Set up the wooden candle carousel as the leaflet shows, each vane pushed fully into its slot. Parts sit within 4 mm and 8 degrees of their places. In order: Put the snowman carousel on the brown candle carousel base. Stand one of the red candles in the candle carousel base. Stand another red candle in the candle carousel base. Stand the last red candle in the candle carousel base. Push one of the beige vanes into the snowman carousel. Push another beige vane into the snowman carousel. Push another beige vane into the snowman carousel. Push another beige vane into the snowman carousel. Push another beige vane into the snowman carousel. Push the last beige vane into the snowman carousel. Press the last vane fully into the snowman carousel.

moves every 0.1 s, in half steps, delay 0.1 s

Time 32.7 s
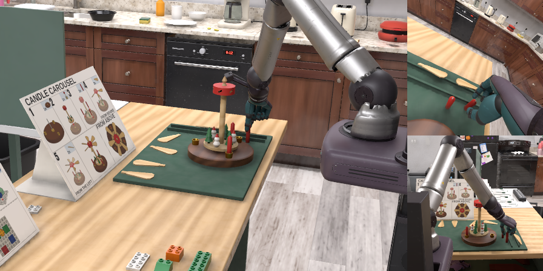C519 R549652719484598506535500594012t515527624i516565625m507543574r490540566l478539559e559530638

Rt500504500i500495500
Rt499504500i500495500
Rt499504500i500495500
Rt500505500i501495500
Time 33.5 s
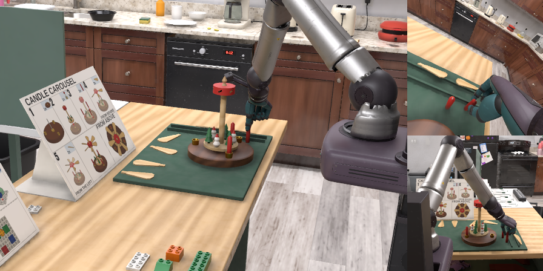C519 R549652719484598506535500594003t515533624i516557626m507543573r490540565l479539559e559530638

Rm500500497r500500497
R502492498m500500497r500500497l501500497
R502478498i501492498m500500497
R500460496500496502500m500500497r500500497
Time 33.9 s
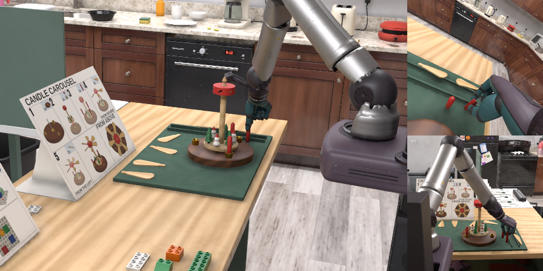C519 R549652719484598506535500594002t515533624i516557625m507544569r490540561l479539555e559530638

R500442494502492504500m500500497r500501497l500500498
R495430482506478504500
R487426467508464499500m500500497r500501498l500501498e501458430
R478432452506450494500e477472407
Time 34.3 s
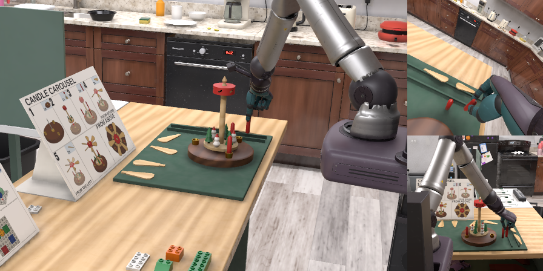C519 R547640717482598507524498597002t515533624i516557626m507544566r491541558l479539553e564522632

R476444444503444490500m500500497r499501498e456486401
R475460442501442490500e459496415
R476476444497442492500m500501498r499501499l500501499e477498442
R476492450496444496500
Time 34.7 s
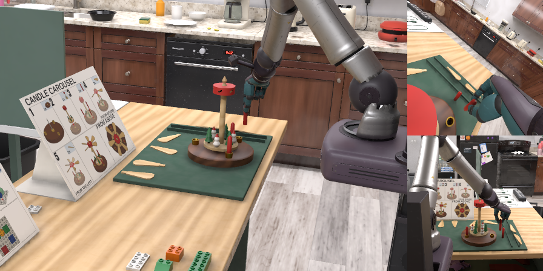C519 R543633708486599503494496600003t515533624i516557626m507544563r490541557l479540552e559520619

R479510458492448501500
R482522469492456505500r500502499l500501500
R490532481492468507500
R495534490494480506500
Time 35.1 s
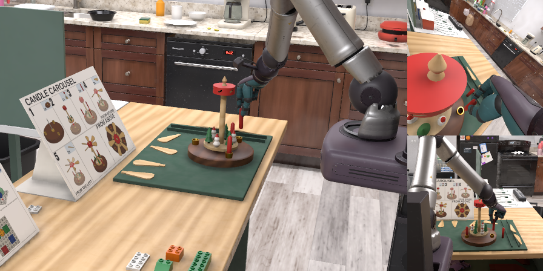C519 R539634700486599495464499593003t515533624i516557626m507545562r490543556l478541551e558520617

R500530496
R502520500
R502510500
hold
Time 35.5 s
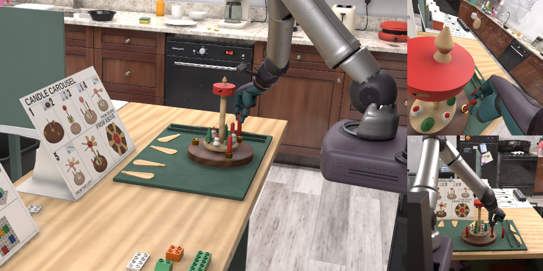C519 R539639700484598492459500591003t515533624i516557626m507545562r490543556l478542551e555524621

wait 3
R502500500
hold
hold
R502500502
R500502502
R500506502
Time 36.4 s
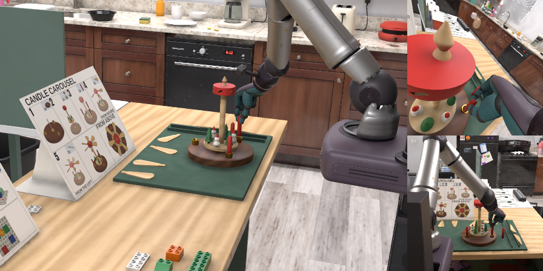C519 R539640700484598492459500591003t515533624i516557626m507545562r490543556l478542551e554525621

R500508500
R502512500
R502512500
R502514500
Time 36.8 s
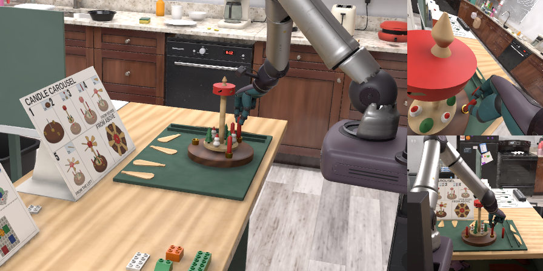C519 R539641700484598492459500591003t515533624i516557626m507545562r490543556l478542551e553526622

R502514500
R502514498
R502512498
R502510498
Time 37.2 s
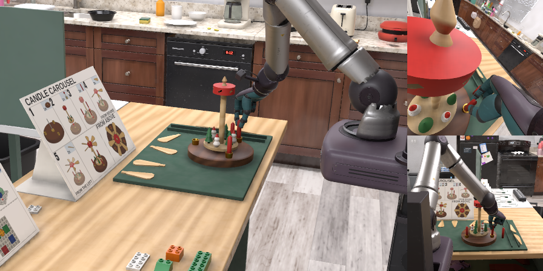C519 R539644700484598492459500591003t515533624i516557626m507545562r490543556l478542551e551528623

R500506500
hold
R502500500
hold
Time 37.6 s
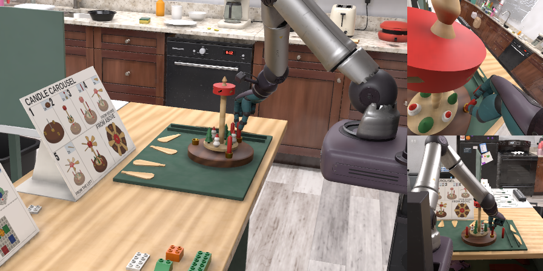C519 R538645700484598492459500591003t515533624i516557626m507545562r490543556l478542551e551529623

hold
Rt501505499i501495499
Rt500501500i500499500
Rt500498500i500502500
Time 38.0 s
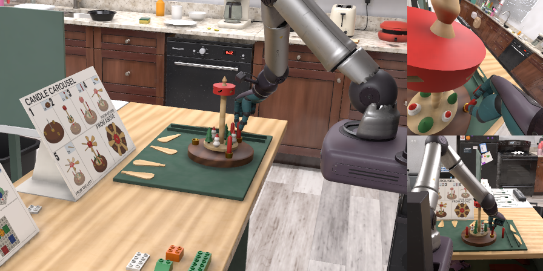C519 R539645700484598492459500591003t515533624i516557626m507545562r490543556l478542551e551529623

R500498500t500496500i500504500
R500484500t500491499i499512499m500500502r500499502l500499501
R500466500502498500500t500482500i499519499m500499505r500498504l501498503
R500444502508486501500t500488500m499499508r500496505l501497504
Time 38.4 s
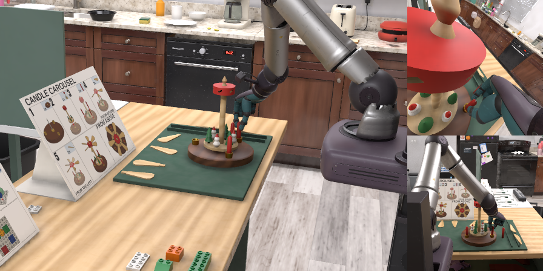C519 R538645700484598492459501591010t515529624i516562626m507545563r490543556l478542551e551529623

R500436506514472501500i500509500r500499506l501499505
R497440518520458498500i500502500m500500506r500500504
R496454532522448496500m500500504r500501503l500500503
R495472542521442492500m500500503r500500502
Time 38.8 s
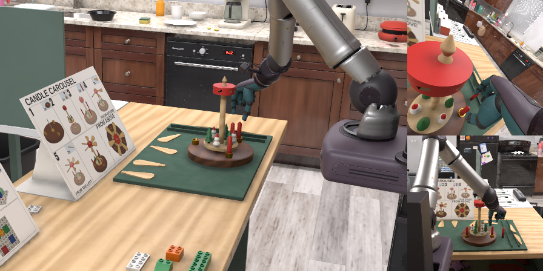C519 R538634702485599498443493582029t515516624i515577625m506544572r490541563l479540557e556523621

R496486548519440489500r500500502l500500502
R496498546515438487500m500500501
R493506543515438487500r500500502
R493514537513438489500
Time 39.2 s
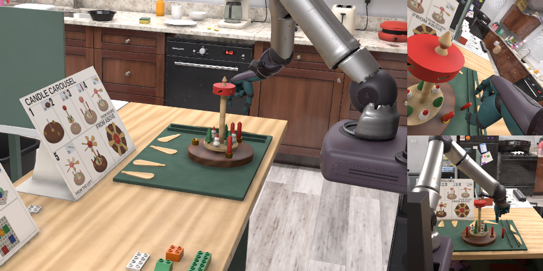C519 R537632710491599505420490559029t515516624i515577625m506544574r490541565l478539559e556526628

R492518531513438489500
R494520525513438489500e494544551
R493520519513438489500e493544545
R495520512511440491500e493542541
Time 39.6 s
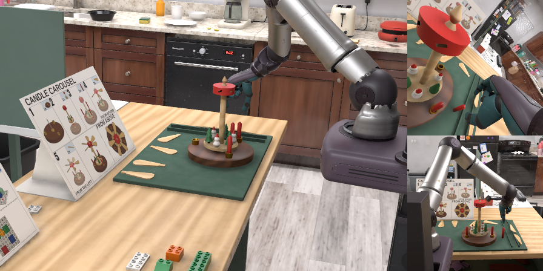C519 R535635716496599510403493524029t515516624i515577625m506544574r490541566l478539559e555533638

R497522508511446491500
R498526504510458493500
R500530500506472496500
R502530500502486498500
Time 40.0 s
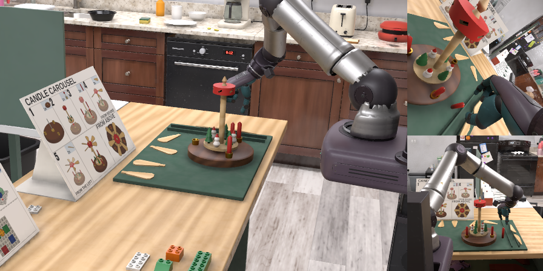C519 R535639718497599516401499490029t515516624i515577625m506544574r490541566l478539559e554540644

R502524498
R500516498
R500506498502500500500
R502502498
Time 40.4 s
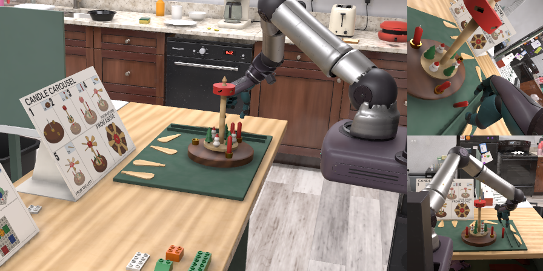C519 R534643719497599517401500484029t515516624i515577625m506544574r490541566l478539559e554543646

hold
hold
hold
R500512498t500505500i500496500
R498526498
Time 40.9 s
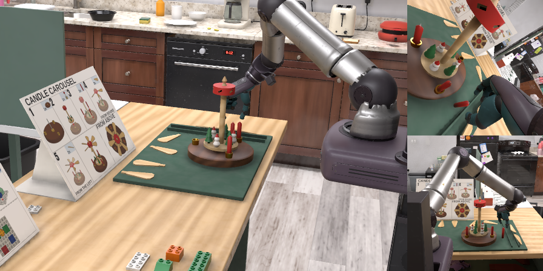C519 R534644719497598517401500484029t515516624i515577625m506544574r490541566l478539559e554543646

R498538498t500505500i500496500
R500538500t500504500i500496500
R502532500t500503500i500496500
R502524498t500503500i500496500
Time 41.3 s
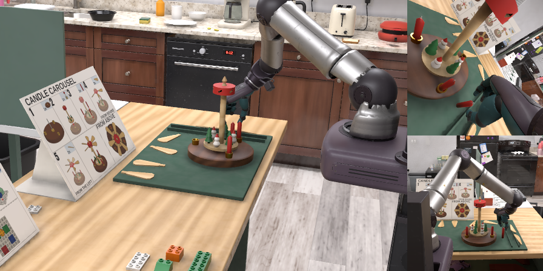C519 R534649719497598517401500484021t515522624i515573625m506544574r490541566l478539559e553546648

R502512498t500504500i500496500
Rt500504500i500496500
Rt500504500i500496500
Rt500504500i500496500
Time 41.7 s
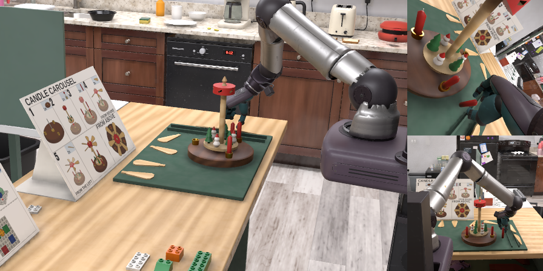C519 R534653719497598517401500484014t515526624i515567625m506544574r490541566l478539559e553548649

Rt500504500i500496500
Rt500504500i500496500
Rt500504500i500496500
Rt500504500i500496500
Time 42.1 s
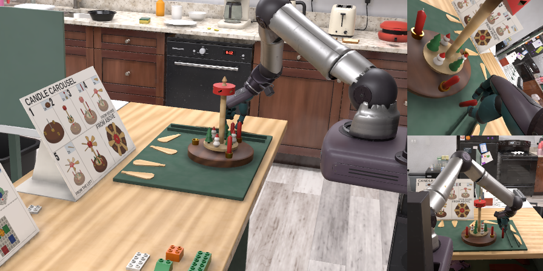C519 R534653719497598517401500484008t515531624i516563625m506544574r490541566l478539559e553548649

Rt499504500i500496500
Rt499504500i500495500
Rt500501500i500499500
Rt501505498i501495498m500500499r500500499l501500499
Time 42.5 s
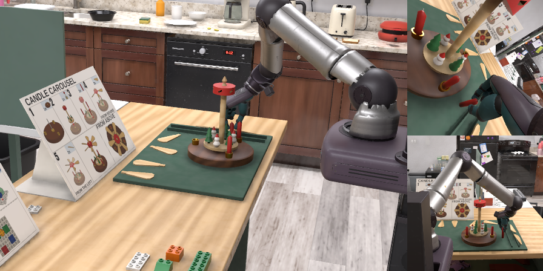C519 R534653719497598517401500484003t515534625i516560626m506544574r490541566l478539559e553548649

Rt502509497i502492497m500500497r500500497l501500497
R502500500i501492497
Ri501492498m500500497r500500497
Rm500500497r500500497l500500498
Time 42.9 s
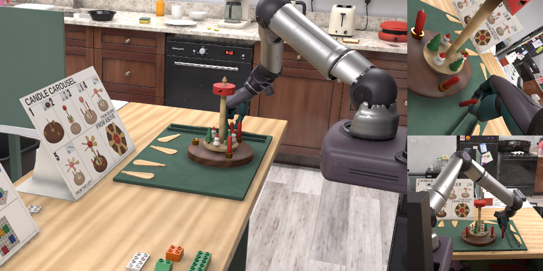C519 R534653719497598517401500484002t515535624i516559625m506544572r490541564l479540557e553548649

Rm500500497l500500498
Rm500500497r500500497l500501498
hold
Rm500500497r500501497l500501498
hold
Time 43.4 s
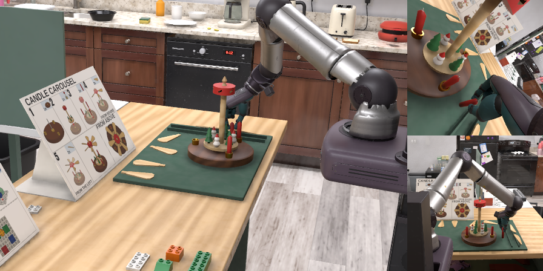C519 R534653719497598517401500484002t515534624i516558625m506544568r490541560l479540554e553548649

R502496498e494504496
R502484498m500500497r500501498l500501498
R500468498500498500500
R498448496500490502500
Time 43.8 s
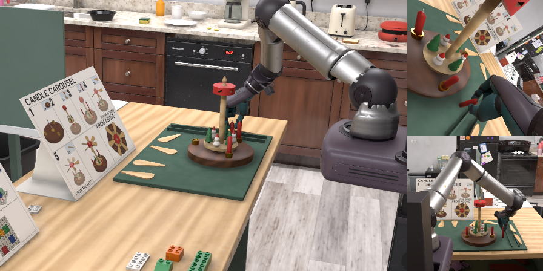C519 R534652719497598517401500484002t515534624i516559625m507544565r490542557l478541552e552548649

R491434493498480502500m500501499r499501499
R475430482498464502500
R454434469496450502500e499490490
R433444457496440502500e489504491
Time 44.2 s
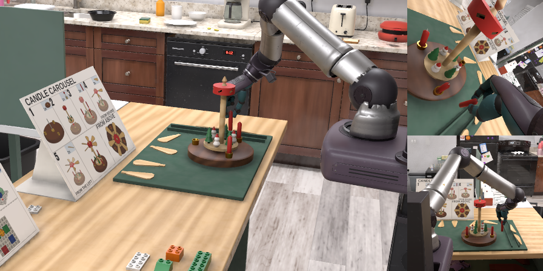C519 R531641717494598516405499469002t515534624i516559625m507545563r490543556l478542551e554543647

R422454452498438500500
R418464448498436498500
R419472442498438498500
R421482436500438498500
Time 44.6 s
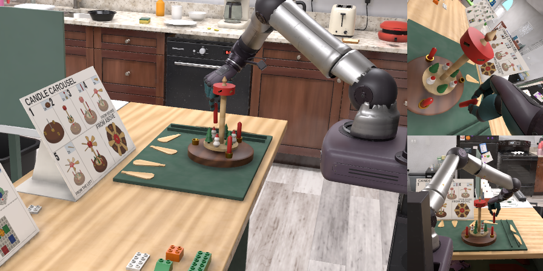C519 R517633709489599511423499436002t515534624i516559625m507545563r489543556l478542551e552544645

R426490429500440498500e468526480
R438506425502442500500
R456520427502450500500
R480532443502462502500
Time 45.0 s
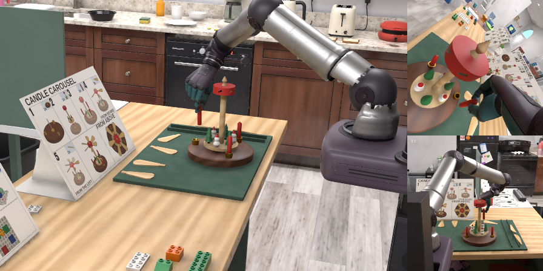C519 R504632696486599507451500413002t515534624i516559625m507545563r489543556l478542551e547548642

R497538462502474504500
R506536479
R507528489500494502500
R506516496
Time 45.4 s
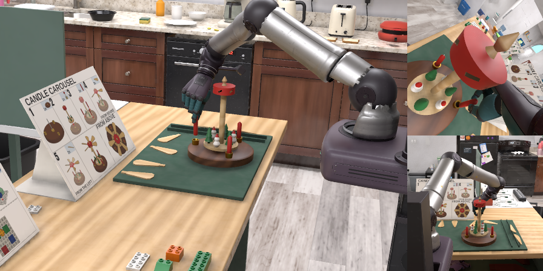C519 R503639690484598506465500406002t515534624i516559625m507545563r489543556l478542551e544549639

hold
R504502500
hold
hold
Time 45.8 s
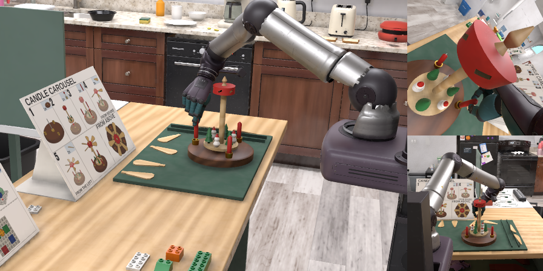C519 R503640690484598506465500406002t515534624i516559625m507545563r489543556l478542551e544550640

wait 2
R500500502494500502500
R500504504488498505500
R502508504488498505500
R504512502
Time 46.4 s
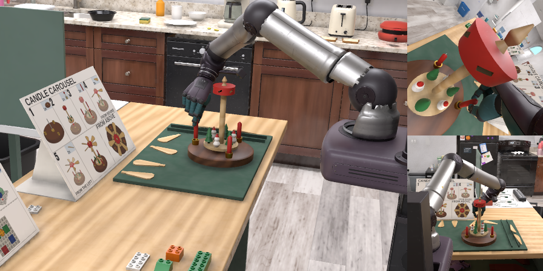C519 R503641690482598502466496406002t515534624i516559625m507545563r489543556l478542551e545553643

R502512498
R502512498
R502512500
R502512500
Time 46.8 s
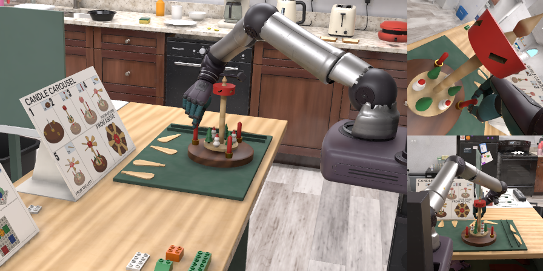C519 R503643690481598500466494406002t515534624i516559625m507545563r489543556l478542551e545554644

R502514500
R502512500
R502508498
hold
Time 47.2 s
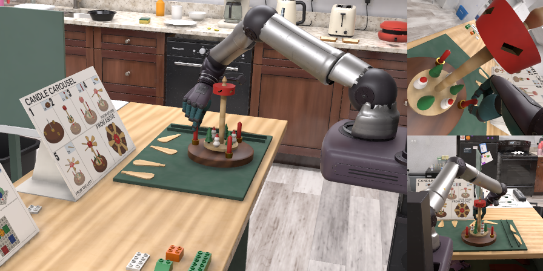C519 R503646690482598500466494406002t515534624i516559625m507545563r489543556l478542551e545555645

hold
Rt502507498i501494498
Rt501497501i499506501m500500501
Rt501482503i499525503m500500503r500500502l500499501
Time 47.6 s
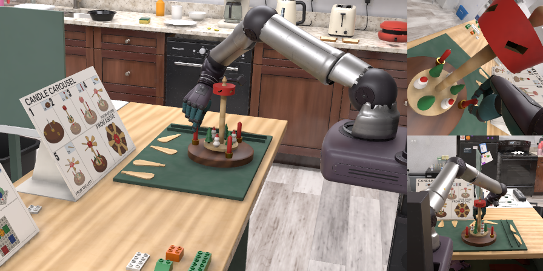C519 R503646690481598500466494406002t515535624i516559625m507545563r489543556l478542551e545555644

Rt499467502i498537501m500499507r500499504l501498502
Rt499460499i499531499m500499508r500499506l501498506
R502498500i501524495m500500506r500499504l500499504
Rt500482496m500499505l500499503
